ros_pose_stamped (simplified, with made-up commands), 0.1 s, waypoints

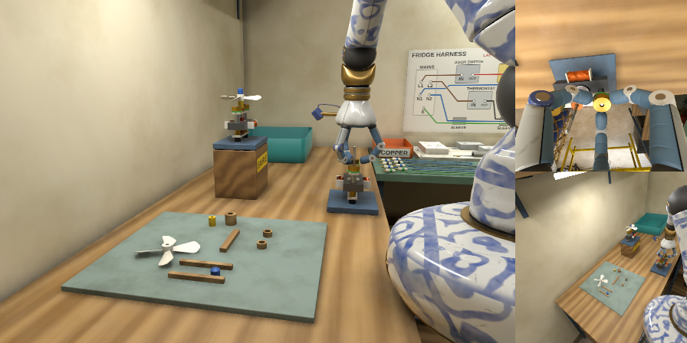R 336 -339 95, 1 0 -100, -45 -89 0, 29, tips 0 -22 132, 19 11 132, -19 12 133. Base. Camera 211 558 290, 37 -90 -24, -92 -38 -1
pose: {position: {x: 0.3360, y: -0.3392, z: 0.0947}, orientation: {x: 0.973, y: -0.231, z: 0.004, w: 0.001}}
gripper: {position: 0.0285}
thumb: {thumb_x: 0.0000, thumb_y: -0.0220, thumb_z: 0.1321}
index: {index_x: 0.0194, index_y: 0.0109, index_z: 0.1324}
middle: {middle_x: -0.0194, middle_y: 0.0115, middle_z: 0.1326}
base: {forward: 0.0000, left: 0.0000, turn_left: 0.000}

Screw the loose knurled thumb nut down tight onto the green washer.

pose: {position: {x: 0.3361, y: -0.3390, z: 0.0947}, orientation: {x: 0.989, y: -0.148, z: 0.004, w: 0.000}}
thumb: {thumb_x: 0.0000, thumb_y: -0.0218, thumb_z: 0.1322}
index: {index_x: 0.0201, index_y: 0.0103, index_z: 0.1322}
middle: {middle_x: -0.0184, middle_y: 0.0117, middle_z: 0.1328}
base: {forward: 0.0000, left: 0.0004, turn_left: 0.000}
